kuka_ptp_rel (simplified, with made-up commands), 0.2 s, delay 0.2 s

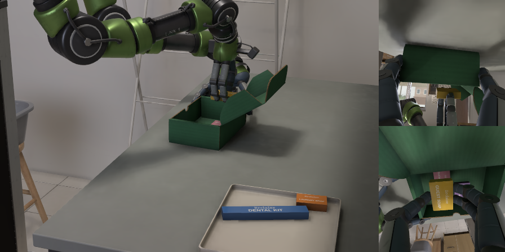R joints -44 24 78 24 -70 142, 474 216 102, 0 0 -100, -17 -98 0, 33, tips 0 -25 145, 12 25 146, -12 25 146. L joints 38 7 75 65 -86 149, 457 289 40, -9 -83 -56, 99 -11 0, 126, tips 0 74 145, 12 -71 147, -12 -76 145. Torso joints 718. Base. Camera 721 -1247 558, -21 91 -35, 97 23 2

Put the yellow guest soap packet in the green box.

R: PTP_REL {A1 0.02, A2 0.04, A3 -4.66, A4 0.93, A5 4.18, A6 -2.17}
R: GRIP(18.0)
L: GRIP(115.9)
